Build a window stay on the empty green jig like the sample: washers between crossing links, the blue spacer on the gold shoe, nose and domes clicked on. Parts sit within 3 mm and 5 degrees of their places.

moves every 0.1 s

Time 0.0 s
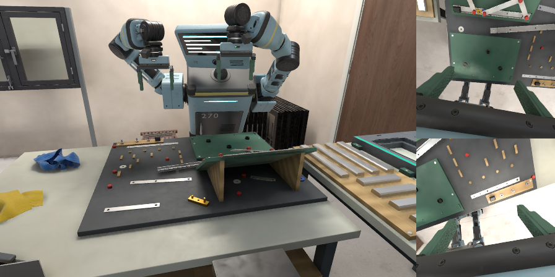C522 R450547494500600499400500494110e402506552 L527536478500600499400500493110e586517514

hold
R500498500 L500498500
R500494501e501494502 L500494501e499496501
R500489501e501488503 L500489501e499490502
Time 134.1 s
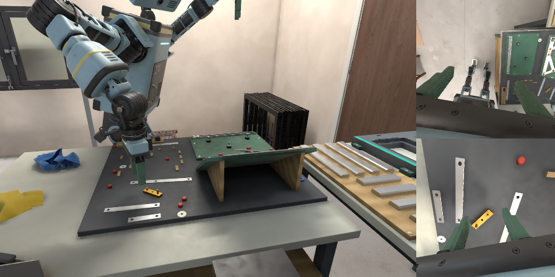C522 R452595401500600499446501584058e401486425 L538477563501600500494500400110e495458617

R516505502501470500500
R516505501501470500500
R515505501500472499500
R511507501500479499500
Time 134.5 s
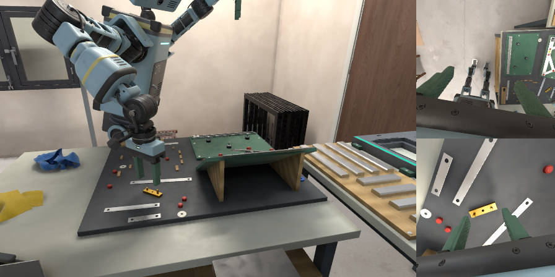C522 R458597402501600499416501555058e404491423 L538477563501600500494500400110e495458617

R507508501500486500500
R503505500500493500500
hold
hold
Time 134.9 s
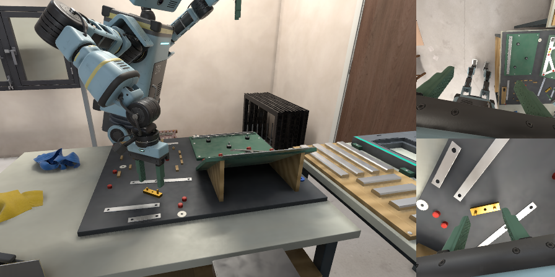C522 R460599402501600500411501546058e406493423 L538477563501600500494500400110e495458617

hold
R500506500
R500513499
R500514499
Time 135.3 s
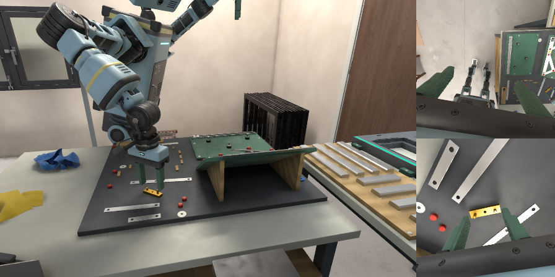C522 R460603401501600500412501547058e407494422 L538477563501600500494500400110e495458617

R500511500
R500508500
R500506500
hold
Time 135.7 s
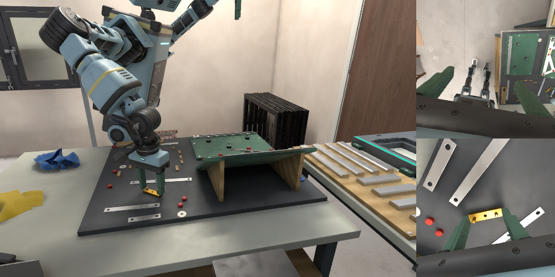C522 R460606401501600500412501547058e408496422 L538477563501600500494500400110e495458617

hold
R500500500500500500460
R500500500500500500460
R500500500500500500460
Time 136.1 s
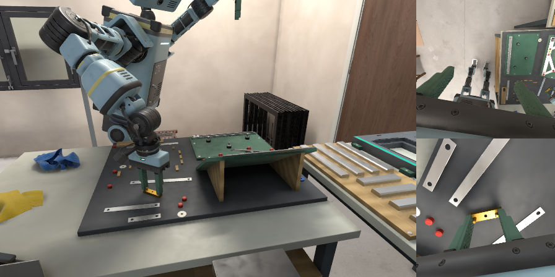C522 R460606401501600500412501547045e408496422 L538477563501600500494500400110e495458617

R500500500500500500490
R500500500500500500490
R500500500500500500490
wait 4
R503491504500495500500
R506483510500488500500
R514483523500478500500
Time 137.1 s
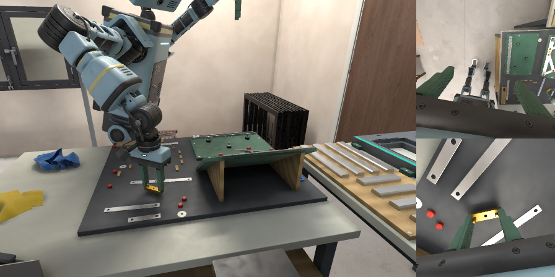C522 R461602403501600500408501539045e407494422 L538477563501600500494500400110e495458617

R521489534500469500500
R525494540500464500500
R525496540500463500500
R525497540500463500500
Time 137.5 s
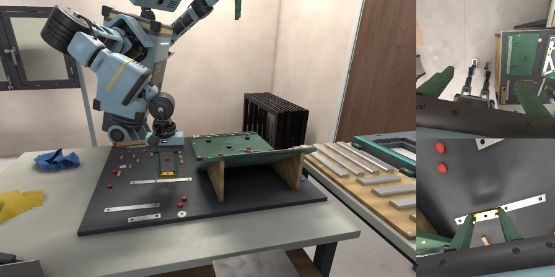C522 R471599419501600499401501490045e410496422 L538477563501600500494500400110e495458617

R525497541500463500500
R525498540500463500500
R525498540500463500500
R525497540501464500500
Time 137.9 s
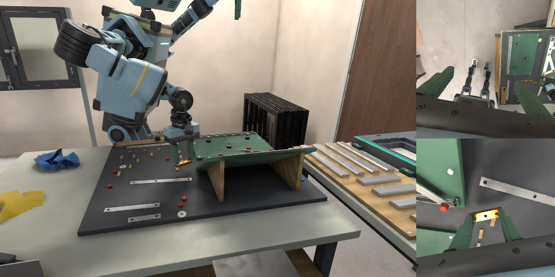C522 R482598436501600499421500438045e416505420 L538477563501600500494500400110e495458617

R525497539501464500500
R525497540500463500500
R525497540500463500500
R525497539500464500500e531527506
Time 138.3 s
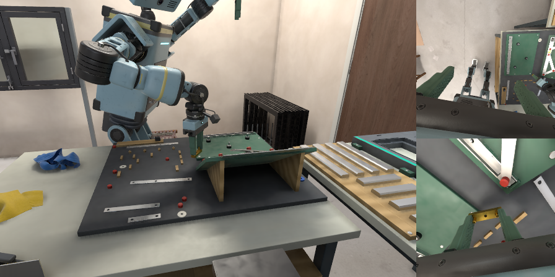C522 R493596453501600500465500406045e427517421 L538477563501600500494500400110e495458617

R525497540500464500500e534525509
R526497540500463500500e536525512
R525497539500463500500e536524514
R524499540500464500500e537522517
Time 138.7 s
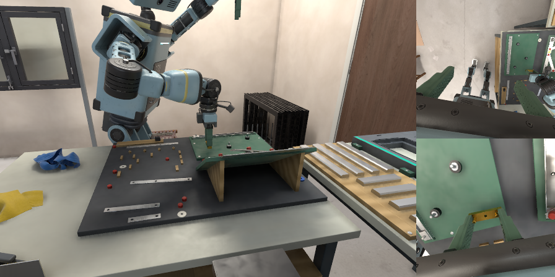C522 R504595470500600500520500402045e442528426 L538477563501600500494500400110e495458617

R525497539500464499500
R526496540500463499500
R524498540500463500500
R525497540500463500500
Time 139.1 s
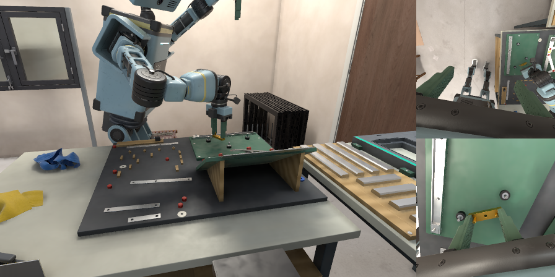C522 R515594488501600500568499427045e458535435 L538477563501600500494500400110e495458617

R525497540500463500500
R525497539500463499500
R525497540500463499500
R525499540500463500500e534499532
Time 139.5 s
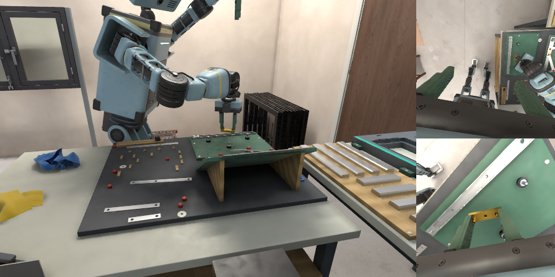C522 R526593505501600500596499474045e474538447 L538477563501600500494500400110e495458617

R523503537500465500500e530498531
R516509526500473499500
R509514514500482499500
R503511505501491500500
